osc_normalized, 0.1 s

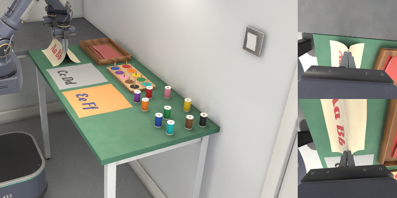R 425 -8 863, 0 0 -100, 100 0 0, 2. L 427 192 863, 0 1 -100, 100 0 0, 2. Base. Camera -124 -1863 1617, 45 75 -48, 88 -48 6

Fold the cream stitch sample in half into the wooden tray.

[0.009, -0.003, 0.094, 0.000, 0.000, 0.000, 0.94, 0.004, 0.000, 0.092, 0.000, 0.000, 0.000, 0.95, 0.000, 0.000, 0.000]
